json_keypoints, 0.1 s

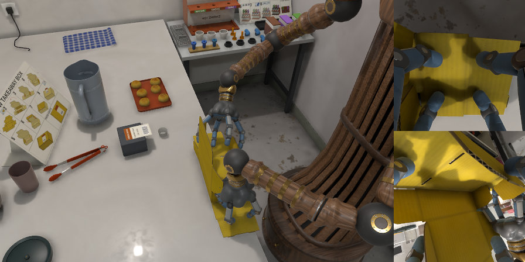R 584 -114 834, 34 70 -63, -9 69 72, 161, tips 0 -90 179, 90 0 179, 0 90 179, -90 0 179. L 604 182 776, -10 1 -99, -70 71 8, 74, tips 0 45 179, 45 0 179, -1 -49 179, -45 0 179. Base. Camera 919 797 1836, -18 -70 -69, -97 25 0
{"right": {"points": [544.0, -198.5, 909.7, 592.3, -176.2, 769.2, 576.4, -52.2, 899.6], "thumb": [0.0, -89.9, 179.1], "index": [90.2, -0.3, 178.9], "middle": [0.0, 90.4, 179.0], "ring": [-90.3, 0.4, 179.0]}, "left": {"points": [616.8, 180.7, 895.1, 571.4, 215.4, 779.5, 637.6, 148.6, 771.9], "thumb": [0.0, 44.9, 179.2], "index": [45.1, 0.1, 178.8], "middle": [-1.3, -49.0, 179.5], "ring": [-45.0, -0.4, 179.0]}, "base": [0.0, 0.0, 0.000]}

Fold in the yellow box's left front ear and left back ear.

{"right": {"points": [544.9, -185.7, 920.1, 586.8, -186.9, 772.0, 579.8, -38.1, 894.2], "thumb": [0.0, -101.9, 177.1], "index": [89.5, -0.2, 178.9], "middle": [0.0, 90.8, 179.0], "ring": [-84.8, -0.2, 180.0]}, "left": {"points": [619.2, 179.4, 883.4, 563.6, 223.0, 771.1, 642.8, 143.5, 757.9], "index": [45.5, 0.0, 178.9], "middle": [-2.3, -67.0, 184.5], "ring": [-44.6, -0.5, 179.0]}, "base": [-0.1, 0.0, 0.000]}
